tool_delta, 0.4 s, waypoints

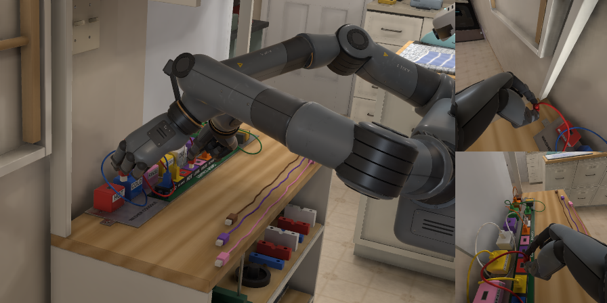R -25 531 1419, -59 76 25, 59 20 78, 2, tips 14 32 123, 24 57 125, 6 45 63, -14 43 56. L -145 460 1144, -38 77 51, 60 -21 77, 4, tips 16 -31 124, 24 -57 125, 6 -45 63, -14 -43 57. Base. Camera 607, 3 34 94, 100 -8 0

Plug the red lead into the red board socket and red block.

R499500501500500500498t504507498i499492497m500500500r500499501 L500501500500500500496t503490498i499510496m500500500r500500500 B500500500
